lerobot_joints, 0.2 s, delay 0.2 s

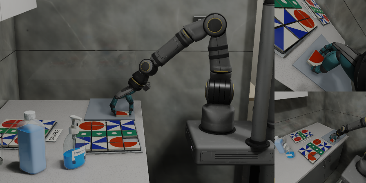R joints -77 -3 -88 132 20 13 -32, 447 -48 932, 0 0 -100, 100 1 0, 47, tips 13 10 104, 18 69 105, 3 69 105. Torso joints 518. Base. Camera 416 1590 1490, -2 -96 -27, -100 2 1
{"j1.pos": -76.8, "j2.pos": -3.3, "j3.pos": -88.3, "j4.pos": 131.6, "j5.pos": 20.5, "j6.pos": 13.2, "j7.pos": -31.7, "grip.pos": 58, "thumb_x.pos": 12.8, "thumb_y.pos": 9.9, "thumb_z.pos": 104.5, "index_x.pos": 18.0, "index_y.pos": 68.9, "index_z.pos": 104.9, "middle_x.pos": 3.3, "middle_y.pos": 69.4, "middle_z.pos": 105.1, "t1.pos": 518.1, "forward.pos": 0.0, "left.pos": 0.0, "turn_left.pos": 0.0}

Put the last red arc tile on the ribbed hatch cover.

{"j1.pos": -42.7, "j2.pos": -8.9, "j3.pos": -44.5, "j4.pos": 131.9, "j5.pos": -11.0, "j6.pos": 17.9, "j7.pos": 4.6, "grip.pos": 39, "thumb_x.pos": 13.8, "thumb_y.pos": 21.3, "thumb_z.pos": 103.5, "index_x.pos": 17.9, "index_y.pos": 61.0, "index_z.pos": 104.2, "middle_x.pos": 3.3, "middle_y.pos": 64.5, "middle_z.pos": 104.4, "t1.pos": 518.2, "forward.pos": 0.1, "left.pos": 0.0, "turn_left.pos": 0.0}
